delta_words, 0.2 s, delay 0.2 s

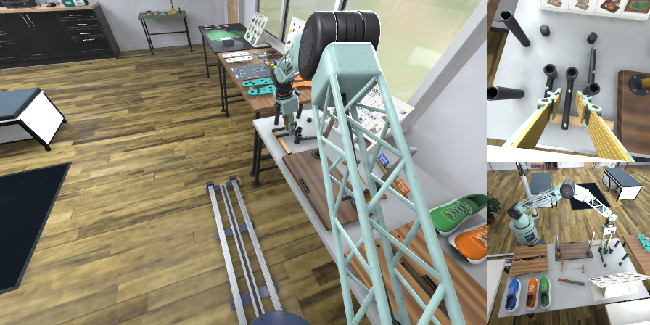R 274 664 869, 30 95 9, 31 0 -95, 38. Base. Head 37 48. Camera 731, 0 74 67, 100 0 0

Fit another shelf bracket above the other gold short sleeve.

R right 4 down 27 tipaway 0 B500500500 E500500
